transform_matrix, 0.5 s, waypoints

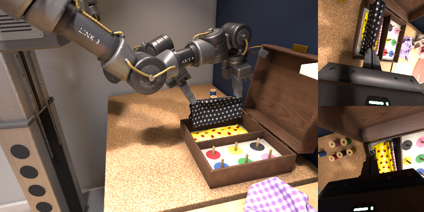R 643 -26 152, 18 8 -98, 14 -99 -5, 2. L 478 -45 150, 49 -27 -83, 13 -92 37, 2. Camera 346 -706 461, 2 90 -44, 100 -5 -6
right matrix: 0.973 0.143 0.180 0.643 0.130 -0.988 0.080 -0.026 0.189 -0.054 -0.980 0.152; gripper: 0.002
left matrix: 0.864 0.129 0.486 0.478 0.289 -0.918 -0.270 -0.045 0.412 0.374 -0.831 0.150; gripper: 0.002

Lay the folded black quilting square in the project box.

right matrix: 0.973 0.143 0.183 0.644 0.137 -0.990 0.044 -0.020 0.187 -0.018 -0.982 0.125; gripper: 0.004
left matrix: 0.868 0.131 0.479 0.478 0.269 -0.935 -0.232 -0.040 0.417 0.330 -0.847 0.123; gripper: 0.004
